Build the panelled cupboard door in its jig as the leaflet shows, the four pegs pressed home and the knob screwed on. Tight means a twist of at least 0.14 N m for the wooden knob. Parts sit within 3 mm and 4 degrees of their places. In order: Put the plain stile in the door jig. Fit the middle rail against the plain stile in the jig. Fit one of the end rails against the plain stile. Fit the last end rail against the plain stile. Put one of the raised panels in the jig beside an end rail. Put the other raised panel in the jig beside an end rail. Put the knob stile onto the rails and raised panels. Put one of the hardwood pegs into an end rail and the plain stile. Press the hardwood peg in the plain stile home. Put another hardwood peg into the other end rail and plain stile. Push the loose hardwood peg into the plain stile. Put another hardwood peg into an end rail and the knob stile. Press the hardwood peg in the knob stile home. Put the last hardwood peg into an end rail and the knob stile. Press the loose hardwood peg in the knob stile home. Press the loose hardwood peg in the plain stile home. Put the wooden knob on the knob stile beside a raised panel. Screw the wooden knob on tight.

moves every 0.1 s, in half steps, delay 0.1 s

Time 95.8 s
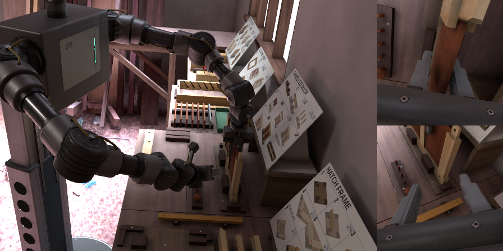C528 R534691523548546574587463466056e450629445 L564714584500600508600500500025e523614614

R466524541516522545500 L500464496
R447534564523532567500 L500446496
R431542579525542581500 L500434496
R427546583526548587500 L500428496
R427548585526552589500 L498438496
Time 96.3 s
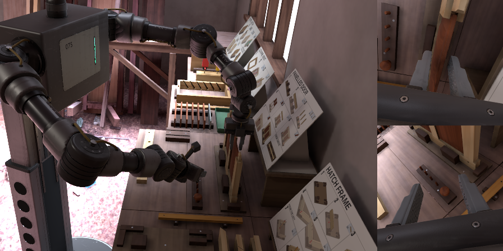C528 R523699536541556572581514443053e450634448 L564703583501600508600499500025e524607616

R427546585524556589500 L500452496
R427546583520558587500e516542549 L500474498
R429546583516560585500e518542555 L500488498
R427548585514562586500e517546563
R429546583511564582500
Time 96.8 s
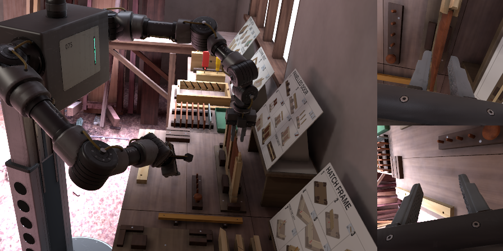C528 R505711558528569566513566426053e453645459 L564694582500600508600500500025e524601617

R427544581507568580500
R425546583505572580500
R427546583503574578500
R427546583499574578500
R429544581495574574500
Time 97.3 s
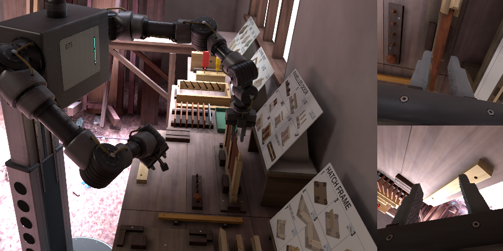C528 R487722578514580559430550449053e455659478 L564694582500600508600500500025e524601617

R429544581493576570500
R437538571492568560500
R452528554492554546500
R471516529493532528500
R487508513496514512500
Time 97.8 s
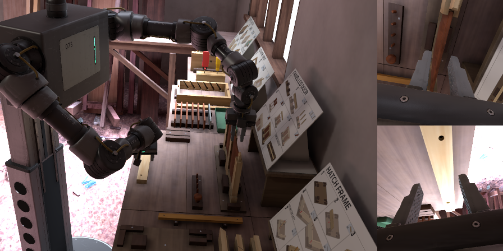C528 R473732595501586550400503497053e451670501 L564694582500600508600500500025e524601617

hold
hold
hold
R500514504
R502530508
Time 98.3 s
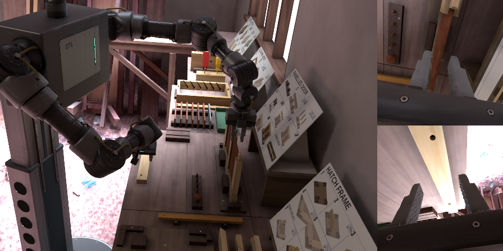C528 R472732596500587550400500500053e451671504 L564694582500600508600500500025e524601617

R503552514
R503562518
R499564518
R501552514
R500538510
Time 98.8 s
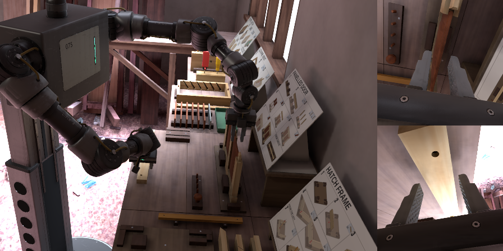C528 R472746600500587550400500500053e448674509 L564694582500600508600500500025e524601617

R500524506
R500512502
hold
hold
R500498500502502500460
R500500500500502500460
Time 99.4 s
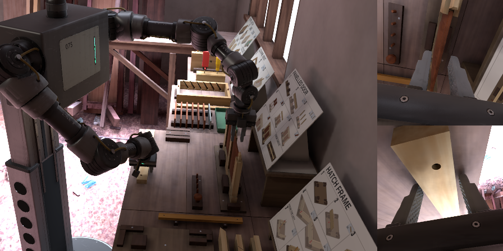C528 R472750601500587550400500500053e446675512 L564694582500600508600500500025e524601617

R500500500500500500460e506496498
R498500500500500500460
R500500500500500500490
R500500500500500500490
R500500500500500500490
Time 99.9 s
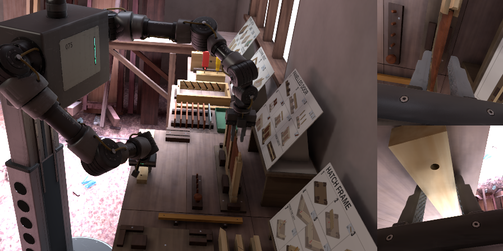C528 R472750601500587550400500500041e447675511 L564694582500600508600500500025e524601617

hold
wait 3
R500482500 L482486491500504506514
R500462498 L457472480502508512500
R502432498502500498500 L422462461503516522500e495460478
R504414490502500494500 L394462446503522528500e490458462
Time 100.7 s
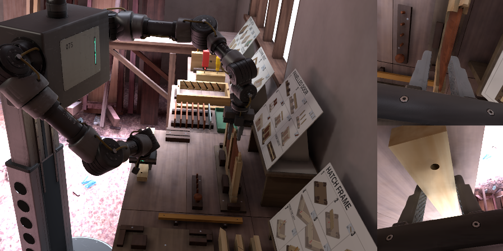C528 R472747601500587549400500501041e448674511 L561692581497600508600503497026e524599616

R517416463501504482500 L373478437501526534500e488470452
R531434431501508466500 L369502435501528536500e488494444
R548452398500512452500 L373530439500526538500e488518440
R557458382498514442500 L384548443497524536500e486540441
R555468380496514442500 L414550455497516526500
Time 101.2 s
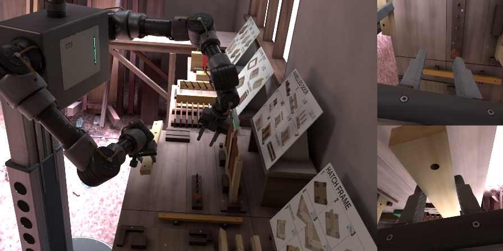C528 R480728586526584547404526507041e448672494 L528691566470594514591533475039e521594605

R550468390496514444500e425514385 L443540470497510516500
R544468398494514448500e406530408 L467526487498506510500
R542470400492516450500e395538432 L484512497
R544468396492516450500e396538454
R549466384490518446500e407530468
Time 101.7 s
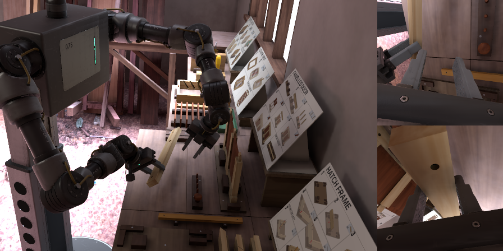C528 R491721559566566537426566515041e430676468 L518698560460590515585543468039e519603597

R555462374488520442500e425520475
R546466390486520449500e449512484
R531476421490516460500
R518486461495508478500
R509494486
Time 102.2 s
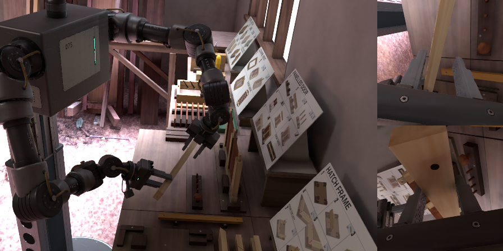C528 R501713533590538520459590515041e414680461 L518698560460590515585543468039e519603597

R502498500500500496500
hold
hold
hold
hold
hold
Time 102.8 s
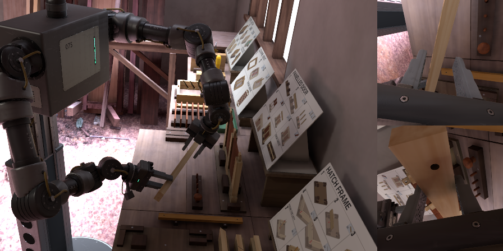C528 R501713533591537519461591514041e413681461 L518698560460590515585543468039e519602598

R500496502 L500500500
hold
L500500500
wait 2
L494514502
L486528505
L478546507498498498500
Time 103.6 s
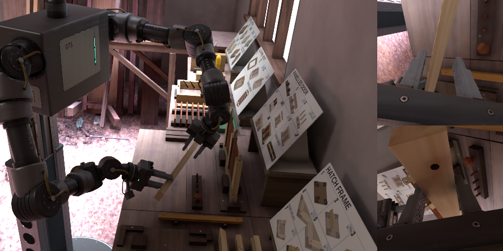C528 R501713533591536519461591514041e413681462 L518699560460591515585543468039e519603597

L474554509
L474554509
L480546507
L484534505
L490522502
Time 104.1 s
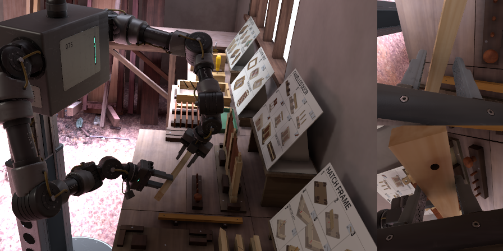C528 R501713533591537519461591514041e413681462 L512711562461591514585542468039e520612600

L494510502
hold
hold
L500500500500500500460
hold
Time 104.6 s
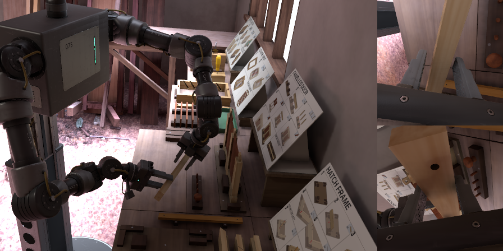C528 R501713533591536519461591514041e413681462 L511714563461591514585542468039e520614601

hold
hold
hold
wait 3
R500500500502500500515
hold
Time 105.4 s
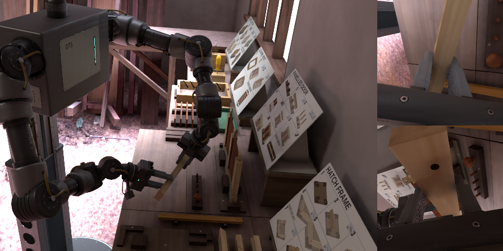C528 R501713533591536519461591514041e413681462 L511714563461591514585542468021e520614601

hold
hold
L500498500
hold
R494498498
R484494497
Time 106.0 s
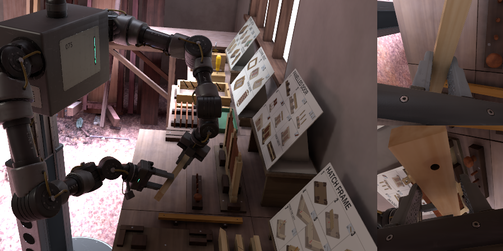C528 R501713533591536520461591515056e413681461 L511714563461591514585542468021e520614601

R468486493
R452480490
R444476490498500498500 L506494506500498496500
R452474492496500494500 L521486515500492490500
R484474505487498487500 L545474532499486482500
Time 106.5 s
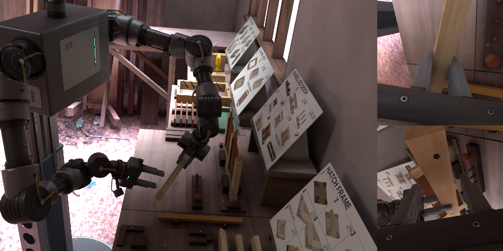C528 R491708531591536519461591514056e406681459 L512713563462592514586540469021e520614601

R533472521473494473500e523512531 L570460551499480476500e521452573
R580472537460492460500e556514554 L589450564497476470500e520442587
R608472548452494452500e575514571 L595446572495476470500e516442593
R616472551450498450500e580512585 L593448570495478472500
R614470551448502450500e582506591 L593446570495482476500
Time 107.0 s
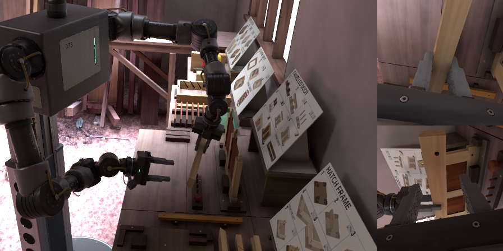C528 R506702538598514516489598485056e412684468 L531703577482598506597519485021e525603619

R600472544454504456500e574500585 L591444568497484478500
R573482533465504467500 L591442568497486482500
R545490518479502481500 L589444568497488486500
R518496507 L587446569498490490500
R504498502498500498500 L572458559498494492500
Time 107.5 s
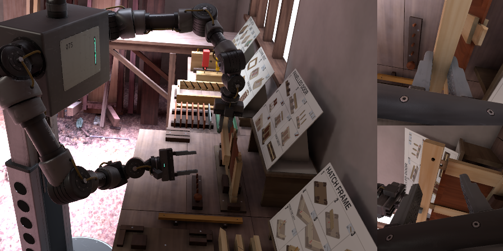C528 R525697546599490514515588456056e428685486 L554689594497600501600503497021e525593637

L556478544500496494500
L533498527
L516510511
L504512502500500500500
hold
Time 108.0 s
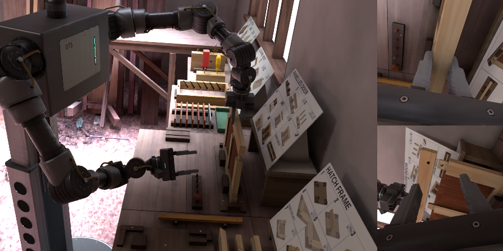C528 R525697546599490514515588456056e429685486 L565687602500600500600500500021e524591641

R498498500
L498498500
hold
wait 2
R500502498
hold
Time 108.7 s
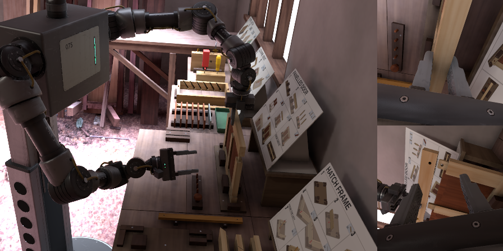C528 R525697546599490514515588456056e429685486 L565687602500600500600500500021e524592641

hold
hold
L500502500
L500506498
L500510498
L500508500
